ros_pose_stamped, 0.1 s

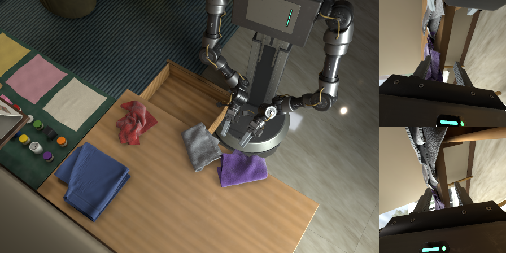R 495 -30 809, 94 1 -34, -34 -2 -94, 56. L 509 78 809, 91 -24 -34, -33 11 -94, 57. Base. Camera 1282 213 2482, -40 -22 -89, -44 90 -3
right_pose: {position: {x: 0.4952, y: -0.0304, z: 0.8089}, orientation: {x: -0.588, y: 0.571, z: -0.408, w: 0.403}}
right_gripper: {position: 0.0559}
left_pose: {position: {x: 0.5090, y: 0.0784, z: 0.8089}, orientation: {x: -0.492, y: 0.656, z: -0.448, w: 0.356}}
left_gripper: {position: 0.0566}
base: {forward: 0.0000, left: 0.0000, turn_left: 0.000}

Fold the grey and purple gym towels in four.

right_pose: {position: {x: 0.4983, y: -0.0303, z: 0.8088}, orientation: {x: -0.588, y: 0.570, z: -0.408, w: 0.403}}
left_pose: {position: {x: 0.5121, y: 0.0775, z: 0.8088}, orientation: {x: -0.492, y: 0.656, z: -0.448, w: 0.356}}
base: {forward: 0.0001, left: 0.0000, turn_left: 0.000}
